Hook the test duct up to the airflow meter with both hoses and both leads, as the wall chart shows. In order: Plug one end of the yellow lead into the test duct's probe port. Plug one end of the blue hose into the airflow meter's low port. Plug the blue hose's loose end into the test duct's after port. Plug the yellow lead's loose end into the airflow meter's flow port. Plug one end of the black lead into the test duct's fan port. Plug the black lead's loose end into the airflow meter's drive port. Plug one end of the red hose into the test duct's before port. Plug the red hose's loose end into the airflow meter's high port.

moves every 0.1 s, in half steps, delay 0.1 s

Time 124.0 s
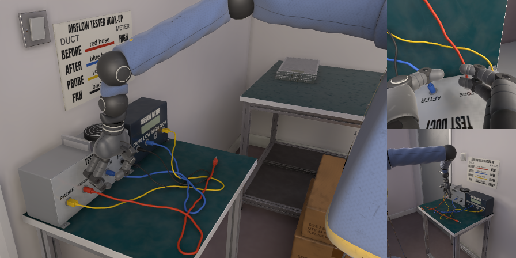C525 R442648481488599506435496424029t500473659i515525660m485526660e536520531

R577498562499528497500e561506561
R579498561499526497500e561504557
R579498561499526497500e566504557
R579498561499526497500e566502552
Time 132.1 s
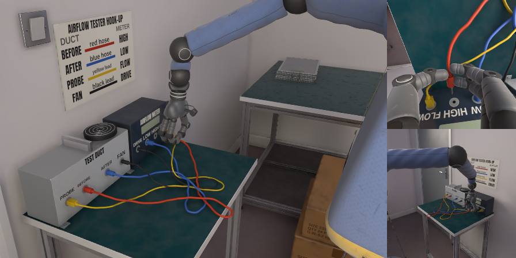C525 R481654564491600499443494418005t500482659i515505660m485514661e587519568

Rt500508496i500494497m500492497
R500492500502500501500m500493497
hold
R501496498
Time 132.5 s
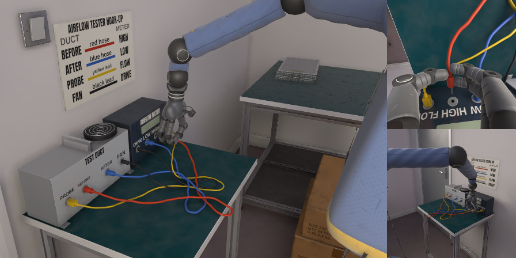C525 R480656564491600498444494417005t500482659i515505660m485514661e586520567

R498496499
R493496501501500503500
R488494503
R484494506503500504500
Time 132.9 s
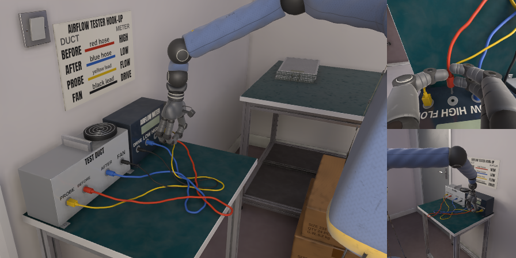C525 R479656565490600499444494417005t500482659i515505661m485515661e586520567

R479494506503500504500
R482496505
R485496504
R488496503
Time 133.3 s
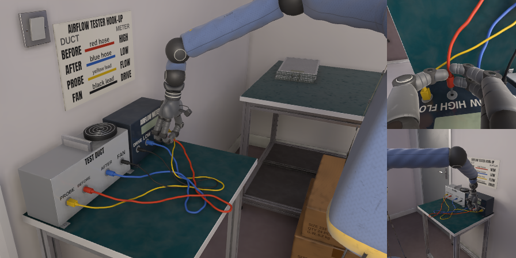C525 R475655566488599500444493417005t500482659i515505661m485515661e584521566

R490498502
R496498500
Rt500509495i500493496m500492496
Rt500510494i500492495m500491495
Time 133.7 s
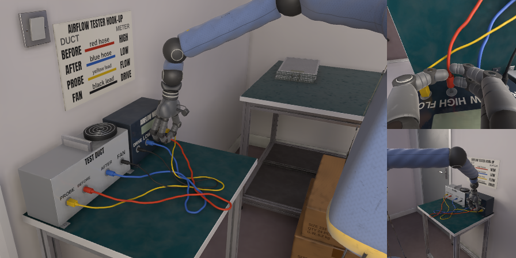C525 R473655567488599500444493417005t500482659i515505661m485514661e582521566

Rt500509495i500494496m500492496
R499498497t500508496m500493497
R493498501
R487498505
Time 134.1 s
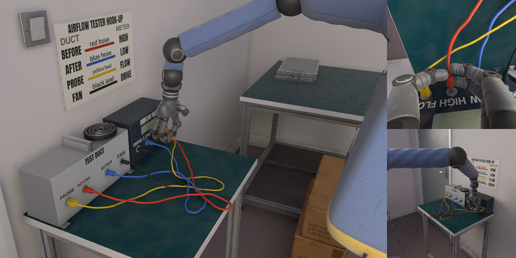C525 R473655567488599500444493417004t500482659i515504660m485514660e582521566

R481496506500498500500t500510495i500493496m500491496
R479498507500496500500t500511494i500492495m500490495
R477498511502496501500t500513493i500491494m500489495
R475498510502496501500t500514492i500490493m500488494
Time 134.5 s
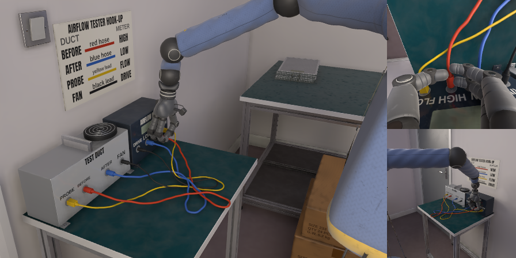C525 R470655569488599500445493417004t500483659i515504660m485514660e579522564

R478498509t500515491i500489493m500487493
R477496511500498500500m500487494
hold
hold
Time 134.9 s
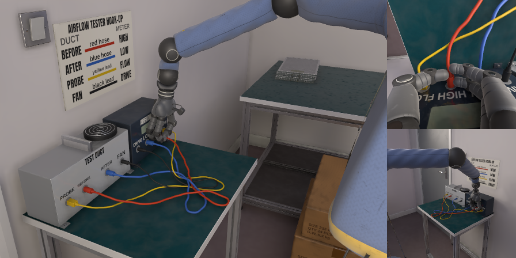C525 R469655570488599500447494415003t500483658i515504660m485514660e577523563

R489496504t500514492i500490494m500487494e489498495
R498496499t500508495i500498496m500493496e496494498
R501498498t500499499i500511499m500502499
Rt500494501i500516500m500507500
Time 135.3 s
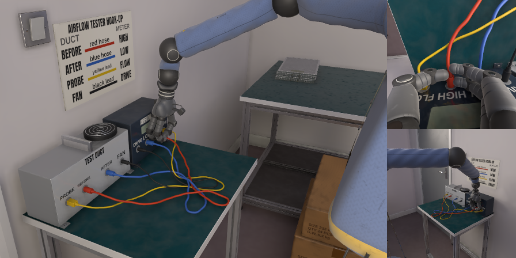C525 R469655570487599500447493415004t500483658i515504660m485514660e578522564

R499494497t500493502i500517501m500508501
R499490497t500494502i500511501m500507501
R503480495t500497500i500504501m500506501
R506468492t500500499m500505500
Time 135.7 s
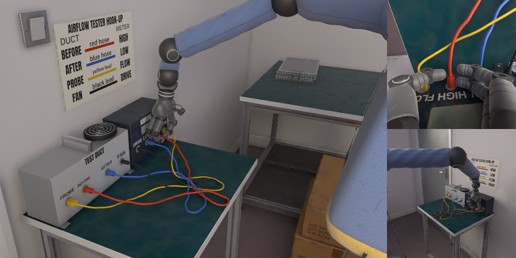C525 R469655570488599500448493415022t500477659i515521660m485520660e578521564

R519450489m500503500
R530434484m500499500
R544426479e541460516
R553428475m500497500e548458517
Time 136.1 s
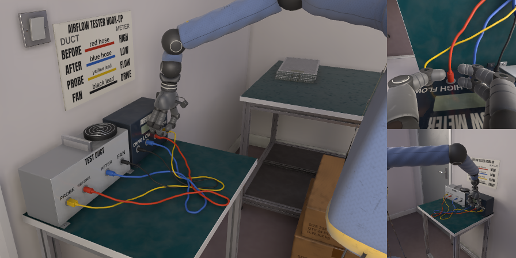C525 R473646568488599500447494415024t500476658i515522660m485525660e584515566

R556430472e552462517
R560434469e555466516
R559440471e556468514
R553446473e548472510
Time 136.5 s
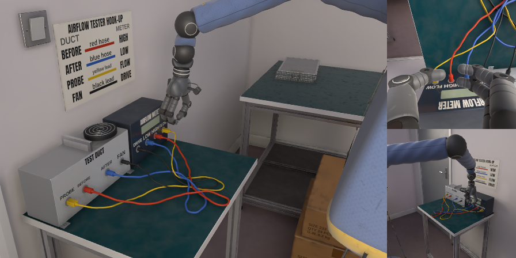C525 R485631563487599501447494415023t500477658i515522660m485522660e597506570

R539460479e532484507
R522476486e518494504
R510488494e508496502
R503496495
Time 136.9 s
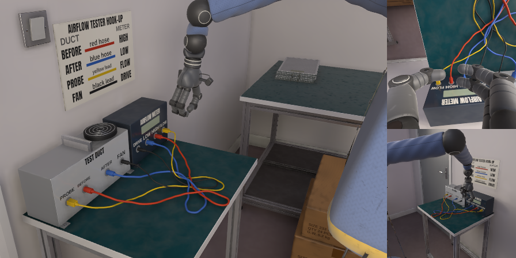C525 R493623559487599500447494415023t500477658i515522660m485522660e606500572

hold
hold
hold
hold
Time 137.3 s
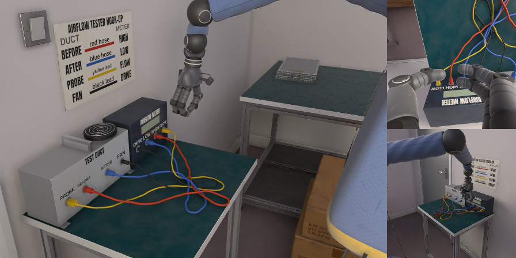C525 R494622558488599500447494415023t500477658i515522660m485522660e606500572

hold
hold
hold
hold
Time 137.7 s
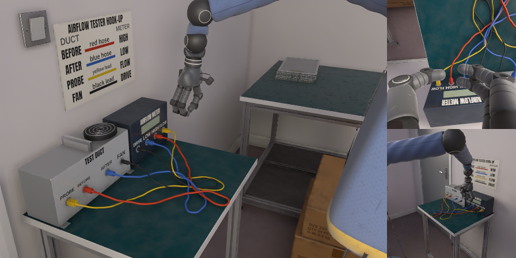C525 R494622558488599500447493415023t500477658i515522660m485522660e606500572

hold
hold
hold
hold
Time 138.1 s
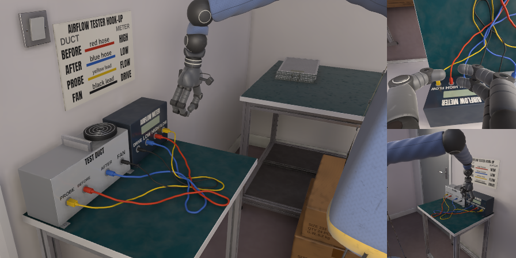C525 R494622558488599500447494415023t500477658i515522660m485522660e606500572

done
